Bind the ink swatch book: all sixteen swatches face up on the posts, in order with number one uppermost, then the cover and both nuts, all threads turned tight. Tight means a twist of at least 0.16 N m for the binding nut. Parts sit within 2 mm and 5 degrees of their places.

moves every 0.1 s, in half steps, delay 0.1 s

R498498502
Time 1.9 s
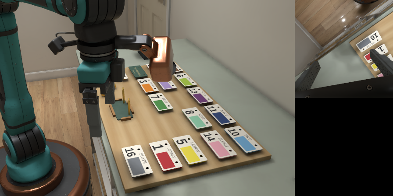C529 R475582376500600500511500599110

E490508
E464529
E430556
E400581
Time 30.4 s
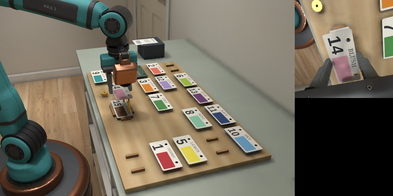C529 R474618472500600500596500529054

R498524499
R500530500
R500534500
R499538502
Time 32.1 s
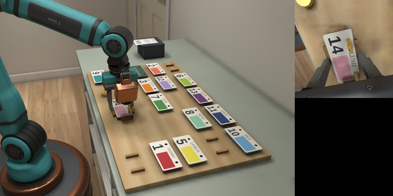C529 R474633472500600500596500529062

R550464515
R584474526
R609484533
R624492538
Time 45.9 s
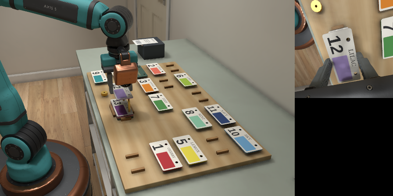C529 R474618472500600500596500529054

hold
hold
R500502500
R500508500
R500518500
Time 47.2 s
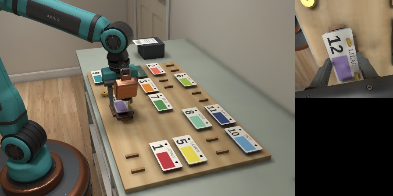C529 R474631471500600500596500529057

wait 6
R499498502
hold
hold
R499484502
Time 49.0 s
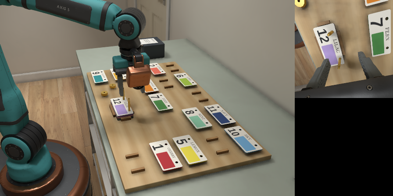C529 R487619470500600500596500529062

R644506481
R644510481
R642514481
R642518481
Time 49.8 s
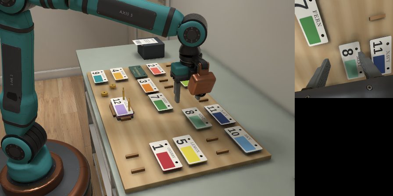C529 R536623463499600500596500529062

R615526485
R587520489
R561514493
R533506495
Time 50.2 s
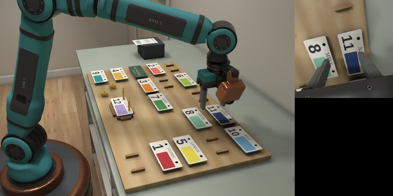C529 R552627460499600500596500529062

hold
hold
hold
hold
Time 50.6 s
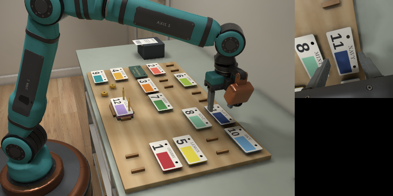C529 R557628460500600500596500529062

R499506502
R501516502498500499500
R501528502
R499532502
R499526502
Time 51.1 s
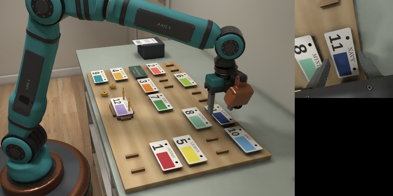C529 R557632460500600500596500529062

R498516501
R498508501
hold
hold
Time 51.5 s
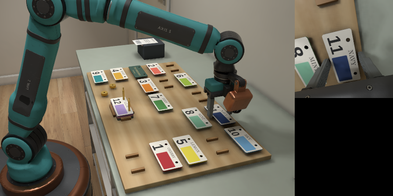C529 R557635460500600500596500529062

R500498500500500500482
hold
hold
hold
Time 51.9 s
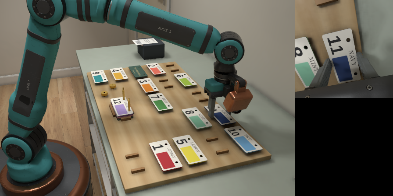C529 R557635460500600500596500529054

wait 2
R498484501
R493470502
R476448503
R454432507
R421428512
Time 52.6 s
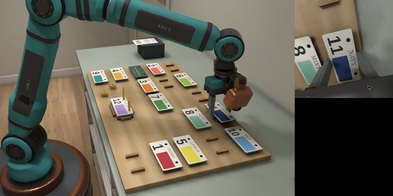C529 R556630460500600500596500529054

R395434516
R375450518
R367462518
R363474519
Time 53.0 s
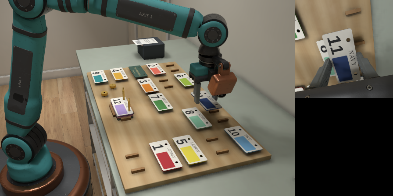C529 R539620463501600500596500529054

R361482518
R360488520
R360494520
R360496520
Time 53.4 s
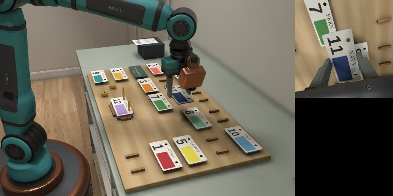C529 R517618466501600500596500529054

R358498520
R358498520
R360500520
R371500519
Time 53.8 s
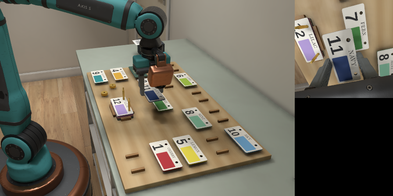C529 R495618469500600500596500529054

R387500516
R412500513502500501500
R439500509
hold
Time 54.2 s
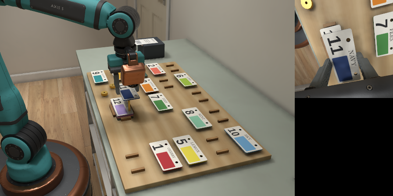C529 R479618471501600500596500529054

R485498502
hold
hold
hold
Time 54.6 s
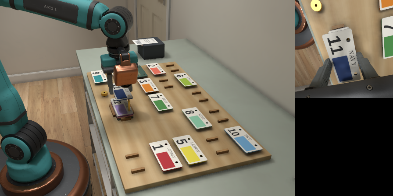C529 R475618472500600500596500529054

R498502501
R498506501
R498516501
R498524499
R498532499
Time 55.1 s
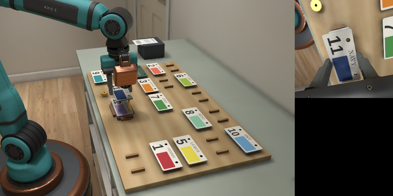C529 R474620472500600500596500529054

R498536499
R498542499
R498544501
R500538500
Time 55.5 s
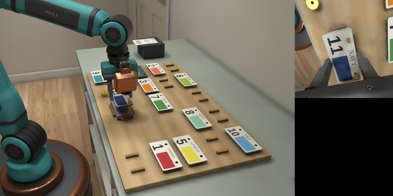C529 R474626471500600500596500529054

R498530501500500500510
R498518499498500499508
hold
hold
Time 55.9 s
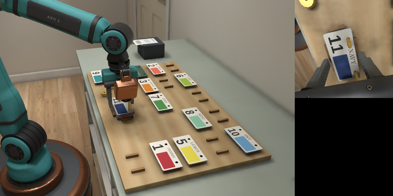C529 R474631471500600500596500529062

hold
hold
R499484502
R502466501
R517442491
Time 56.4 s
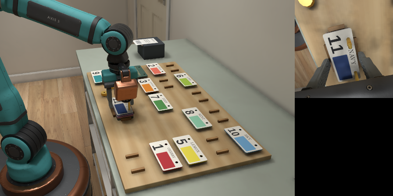C529 R475631472500600500596500529062

R539426481
R572434463
R601452449
R621476439
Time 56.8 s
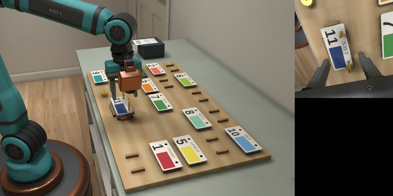C529 R482620468500600500596500529062

R630490435
R633500434
R631504433
R632508431
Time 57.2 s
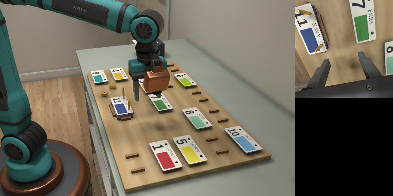C529 R503619458500600500596500529062

R633510434
R633512434
R633514434
R633518434501500498500
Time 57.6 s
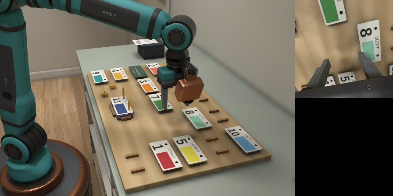C529 R524620447500600500596500529062

R633520434
R633522434
R631522435
R621522439500500500500
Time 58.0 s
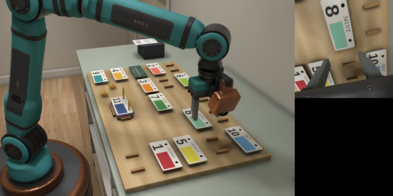C529 R546624436500600500596500529062

R609522445
R584516459
R559512472
R531504487
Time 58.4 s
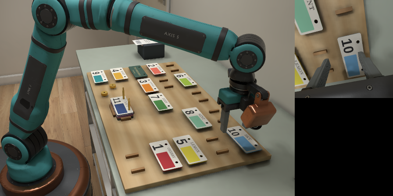C529 R563628427499600501596500529062

hold
hold
hold
hold
hold
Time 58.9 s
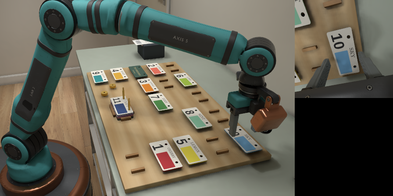C529 R566628426500600501596500529062

hold
hold
R499496504
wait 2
R499506502
R499516502
R499528502
R499532502
